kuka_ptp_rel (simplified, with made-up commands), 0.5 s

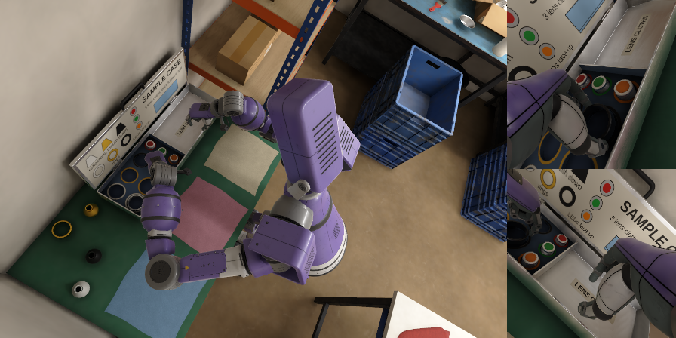R joints 53 24 -17 126 28 -105 21, 485 -151 142, 0 0 -100, 98 20 0, 22, tips 15 21 124, 15 73 125, 6 44 74, -10 40 66. L joints 86 38 -75 103 -129 57 -153, 528 46 56, 0 0 -100, -78 63 0, 36, tips 15 -11 124, 15 -81 125, 6 -44 64, -10 -42 56. Torso joints 442. Base. Camera 253 411 1175, -3 -45 -89, -87 -42 25

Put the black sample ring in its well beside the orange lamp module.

R: GRIP(22.0)
L: PTP_REL {A1 -0.80, A2 -0.13, A3 -0.34, A4 -0.65, A5 -0.73, A6 -0.94, A7 -0.16}
L: GRIP(20.8)
